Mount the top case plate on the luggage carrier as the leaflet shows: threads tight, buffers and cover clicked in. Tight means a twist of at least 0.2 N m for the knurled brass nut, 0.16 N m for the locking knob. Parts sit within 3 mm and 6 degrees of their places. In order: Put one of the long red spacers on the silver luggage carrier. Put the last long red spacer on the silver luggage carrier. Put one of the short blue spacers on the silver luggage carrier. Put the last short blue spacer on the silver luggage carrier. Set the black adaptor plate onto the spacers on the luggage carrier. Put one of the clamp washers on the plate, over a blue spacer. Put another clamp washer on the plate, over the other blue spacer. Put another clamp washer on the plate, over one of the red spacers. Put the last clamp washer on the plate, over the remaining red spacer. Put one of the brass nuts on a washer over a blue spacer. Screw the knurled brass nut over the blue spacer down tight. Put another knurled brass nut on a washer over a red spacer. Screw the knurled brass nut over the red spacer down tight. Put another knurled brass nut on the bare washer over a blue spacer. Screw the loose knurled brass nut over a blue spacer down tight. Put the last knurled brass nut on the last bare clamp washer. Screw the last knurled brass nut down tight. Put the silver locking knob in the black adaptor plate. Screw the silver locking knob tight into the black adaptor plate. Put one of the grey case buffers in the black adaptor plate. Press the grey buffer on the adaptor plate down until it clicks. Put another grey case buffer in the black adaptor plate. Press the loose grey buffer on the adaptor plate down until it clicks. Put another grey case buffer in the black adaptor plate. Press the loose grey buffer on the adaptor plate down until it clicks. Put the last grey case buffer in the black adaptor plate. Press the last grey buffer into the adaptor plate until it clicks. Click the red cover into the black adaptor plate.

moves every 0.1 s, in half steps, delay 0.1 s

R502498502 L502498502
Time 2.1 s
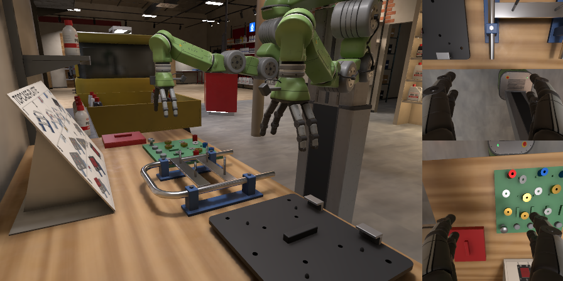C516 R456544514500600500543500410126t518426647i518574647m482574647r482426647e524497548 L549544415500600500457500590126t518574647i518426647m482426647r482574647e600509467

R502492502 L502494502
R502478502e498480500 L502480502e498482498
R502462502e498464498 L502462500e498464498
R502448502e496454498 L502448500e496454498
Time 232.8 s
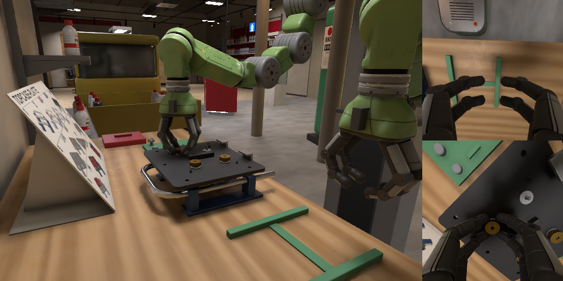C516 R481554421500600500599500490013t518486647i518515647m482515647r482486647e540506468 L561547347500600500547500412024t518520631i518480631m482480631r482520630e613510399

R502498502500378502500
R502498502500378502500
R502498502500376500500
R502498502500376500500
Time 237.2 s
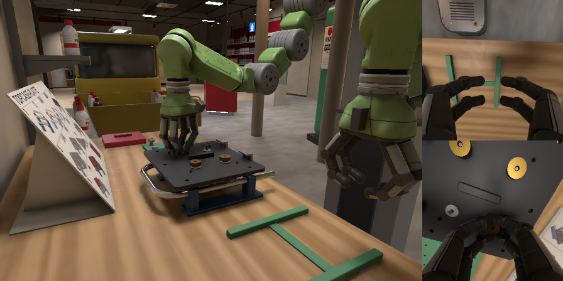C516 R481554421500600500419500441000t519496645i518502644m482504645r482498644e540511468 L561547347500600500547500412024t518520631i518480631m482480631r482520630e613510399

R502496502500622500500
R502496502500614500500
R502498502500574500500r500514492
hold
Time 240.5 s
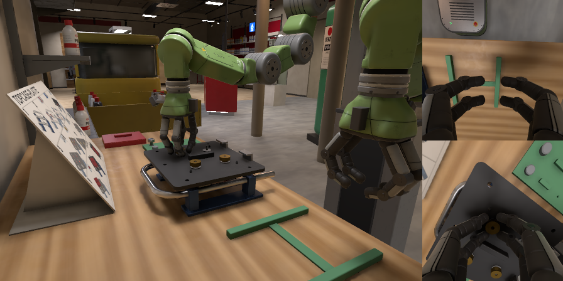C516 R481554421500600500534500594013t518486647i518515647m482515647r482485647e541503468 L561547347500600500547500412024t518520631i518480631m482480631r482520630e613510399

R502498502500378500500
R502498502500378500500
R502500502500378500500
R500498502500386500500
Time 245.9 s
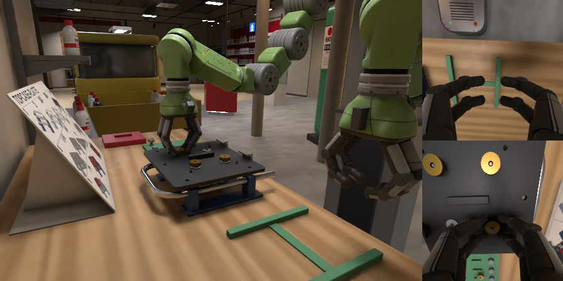C516 R481554421500600500423500436015t518485647i518516647m482515647r482484647e540511468 L561547347500600500547500412024t518520631i518480631m482480631r482520630e613510399

R502498502500376500500r500502500
R502498502500378500500
R502498502500378500500
R502498502500378500500
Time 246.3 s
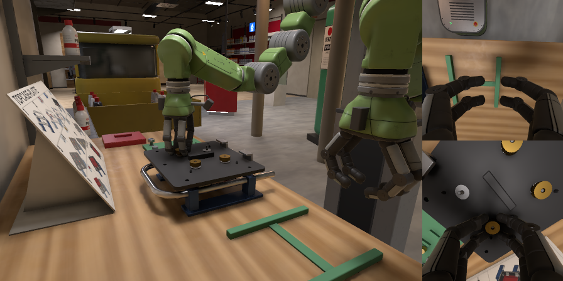C516 R481554421500600500491500400013t518486646i518515647m482515647r482486647e540510468 L561547347500600500547500412024t518520631i518480631m482480631r482520630e613510399

R502498502500378500500
R500498502500378500500
R502500502500378500500
R502498502500376500500
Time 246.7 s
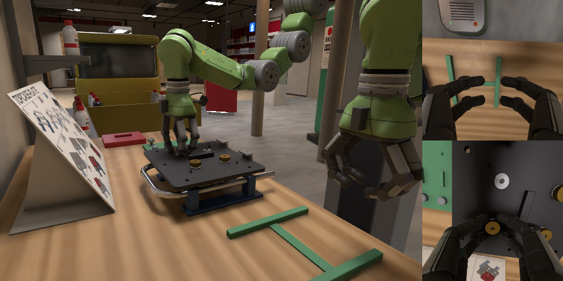C516 R481554421500600500572500430013t518486646i518515647m482515647r482486647e540508468 L561547347500600500547500412024t518520631i518480631m482480631r482520630e613510399

R502498502500378500500
R502498502500378500500
R502498502500378502500
R502498502500376502500
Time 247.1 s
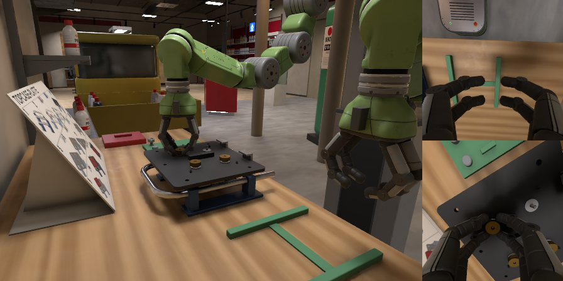C516 R481554421500600500599500512013t518486646i518515647m482515647r482486647e540506468 L561547347500600500547500412024t518520631i518480631m482480631r482520630e613510399

R502498502500378500500
R502500502500378500500
R502500502500378500500
R502498502500376500500
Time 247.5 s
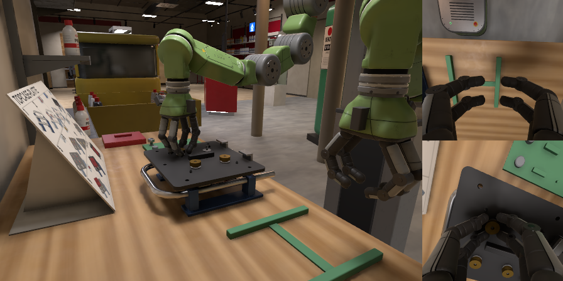C516 R481554421500600500554500584013t518486646i518515647m482515647r482486647e541504468 L561547347500600500547500412024t518520631i518480631m482480631r482520630e613510399

R502498502500378500500
R502498502500378500500
R502498502498378500500
R502498502500378500500
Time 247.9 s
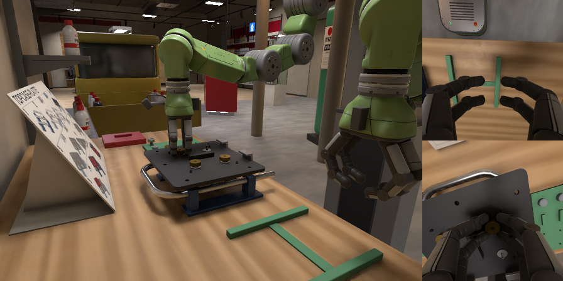C516 R481554421500600500458500591013t518486646i518515647m482515647r482486647e541500469 L561547347500600500547500412024t518520631i518480631m482480631r482520630e613510399

R502498502500386500500
R502498500500426500500
hold
R500498502500496500500
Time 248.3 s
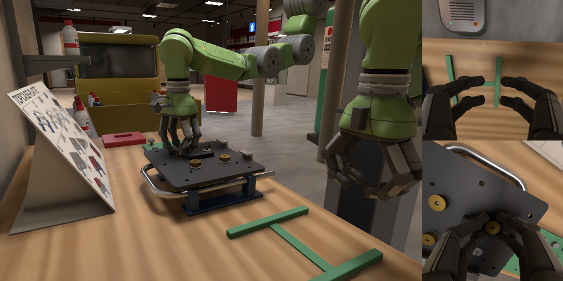C516 R481554421500600500417500556013t518486646i518515647m482515647r482486647e541498469 L561547347500600500547500412024t518520631i518480631m482480631r482520630e613510399

hold
hold
R502500502498502500500t500502500i500497500m500497500r500503500
R502498502498506500500t500505500i500495500m500495500r500506500
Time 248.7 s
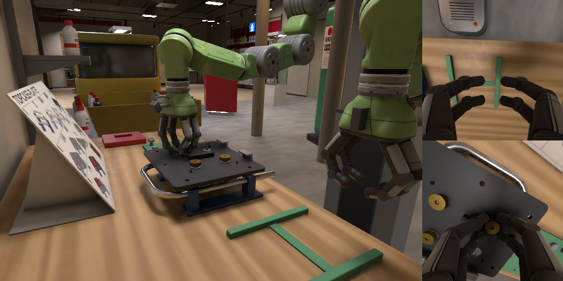C516 R481554421500600500417500556012t518486646i518514647m482514647r482486647e541498469 L561547347500600500547500412024t518520631i518480631m482480631r482520630e613510399

R502498502500510500500i500495500
R502498502500520502500t500505500i500494500m500495500r500506500
R502500502500558502500t501500500i500494500m500495500r500506500
R502500502500598500500i500494500m500495500
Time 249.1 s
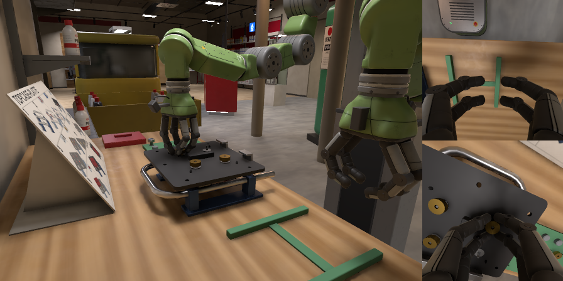C516 R481554421500600500430500572001t518491647i518508647m482509647r482492647e542499469 L561547347500600500547500412024t518520631i518480631m482480631r482520630e613510399

R502500502500618500500t500503499i500496498m500497499r500504498
R502500502500622500500t500509497i500490495m500489495r500511495
R502500502500622500500t500514494i500484491m500482490r500517490
R502498502500622500500t500514493i500482490m500480489r500519489
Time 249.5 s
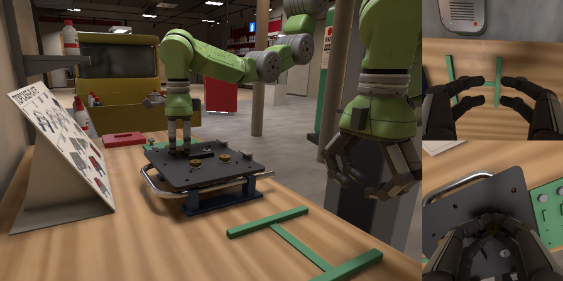C516 R481554421500600500499500600000t519493646i518505646m482507647r482495646e541501469 L561547347500600500547500412024t518520631i518480631m482480631r482520630e613510399

R502498502500622500500
R502496502500622500500
R502496502500622500500
R500496502498622500500r500518490
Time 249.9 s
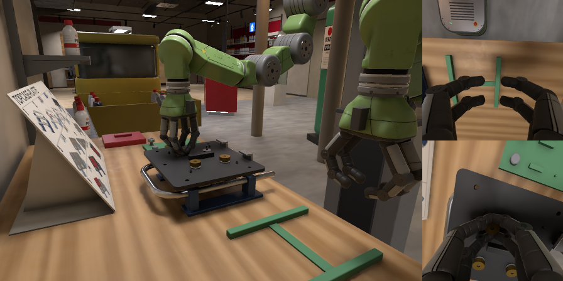C516 R481554421500600500583500556000t519496645i518502645m482507646r482496646e541505468 L561547347500600500547500412024t518520631i518480631m482480631r482520630e613510399

R500496502500622502500t499510495
R500496502500622500500
R502496502500622500500
R502496502500624500500
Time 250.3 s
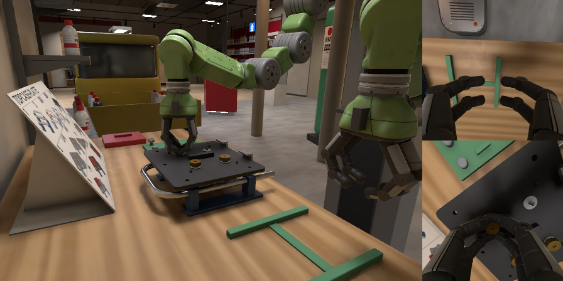C516 R481554421500600500596500471000t519496645i518503645m482507646r482496646e541507468 L561547347500600500547500412024t518520631i518480631m482480631r482520630e613510399

R500498502500622500500
R500496502500622500500
R502496502500622500500
R502496502500622500500
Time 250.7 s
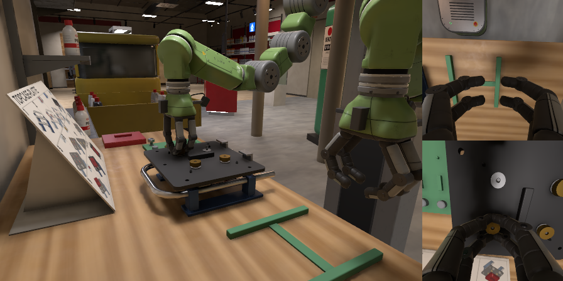C516 R481554421500600500548500412000t519496645i518502645m482504645r482498645e540509468 L561547347500600500547500412024t518520631i518480631m482480631r482520630e613510399

R502496502498622500500
R502496502500624500500m500484492
R502496504500622500500
R502496502500622500500
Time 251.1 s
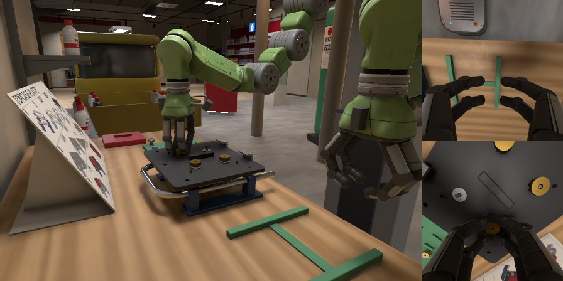C516 R481554421500600500462500407000t519495645i518502645m482505645r482499645e540510468 L561547347500600500547500412024t518520631i518480631m482480631r482520630e613510399

R502496502500622500500m500483491
R502496502500622500500
R502496502500624502500r500515492
R502498502500616502500t500512494
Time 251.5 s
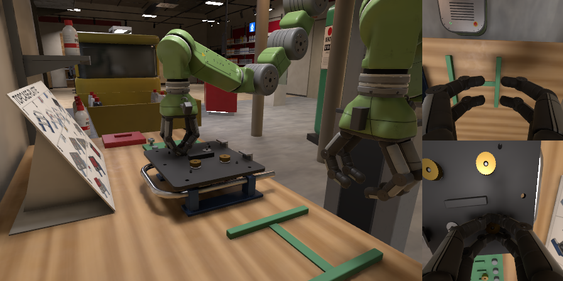C516 R481554421500600500404500470000t519494646i518502644m482506646r482500644e539511467 L561547347500600500547500412024t518520631i518480631m482480631r482520630e613510399

R502498502498574500500m500481490
R502496502498528500500
hold
hold
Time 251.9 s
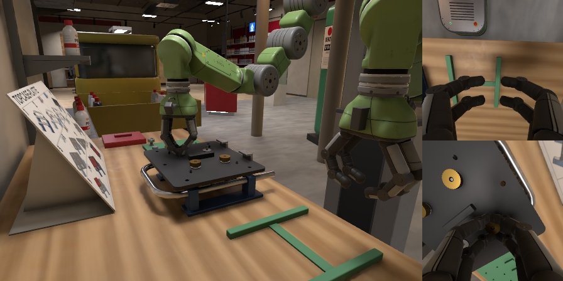C516 R481554421500600500401500514000t519492647i518502644m482509647r482500644e540512467 L561547347500600500547500412024t518520631i518480631m482480631r482520630e613510399

Rt499512494i500488493m500481490r500511494
Rt499501497i500502498m500494495r500497499
Rt500489499i500517501m500509498r500482502
Rt500485500i500522502m500514499r500476503
Ri500525504r500473504
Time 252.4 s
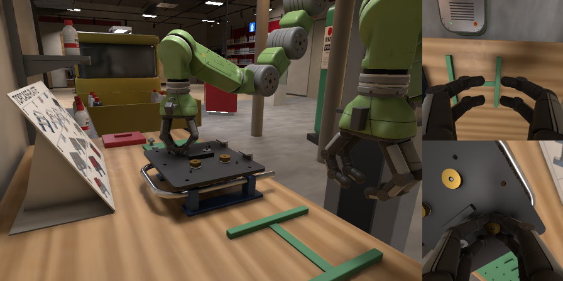C516 R481554421500600500401500514014t519483646i518513645m482516646r482490645e540512468 L561547347500600500547500412024t518520631i518480631m482480631r482520630e613510399

Rm500508501r500481502
Ri500505501r500494501
Ri500499500r500501500
R502494502500494500500
